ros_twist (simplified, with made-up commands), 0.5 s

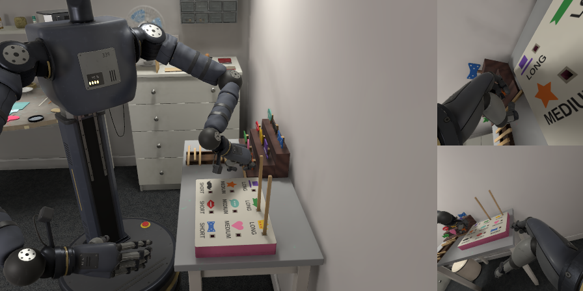R 545 -212 126, -39 80 -46, 88 47 8, 96, tips 15 -12 123, 21 106 124, 4 106 125, -13 107 122, -28 104 102. L 430 326 48, -35 35 -87, -67 -74 -3, 11, tips 17 -28 106, 18 -64 107, 6 -44 75, -10 -41 66, -21 -39 60. Base. Camera 1164 -497 719, -64 62 -46, 70 71 -1

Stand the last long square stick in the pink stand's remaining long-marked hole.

right_twist: {linear: {x: 0.000, y: 0.000, z: 0.000}, angular: {x: 0.00, y: 0.00, z: 0.00}}
right_gripper: {position: 0.096}
right_thumb: {thumb_x: 0.000, thumb_y: 0.000, thumb_z: 0.000}
right_index: {index_x: 0.000, index_y: 0.000, index_z: 0.000}
right_middle: {middle_x: 0.000, middle_y: 0.000, middle_z: 0.000}
right_ring: {ring_x: 0.000, ring_y: 0.000, ring_z: 0.000}
right_little: {little_x: 0.000, little_y: 0.000, little_z: 0.000}
left_twist: {linear: {x: 0.009, y: 0.021, z: -0.027}, angular: {x: 0.00, y: 0.00, z: 0.00}}
left_gripper: {position: 0.008}
left_thumb: {thumb_x: 0.000, thumb_y: -0.003, thumb_z: -0.001}
left_index: {index_x: 0.001, index_y: -0.001, index_z: 0.001}
left_middle: {middle_x: 0.002, middle_y: 0.002, middle_z: 0.001}
left_ring: {ring_x: 0.000, ring_y: 0.002, ring_z: 0.000}
left_little: {little_x: 0.000, little_y: -0.002, little_z: 0.000}
cmd_vel: {linear: {x: 0.000, y: 0.000}, angular: {z: 0.000}}
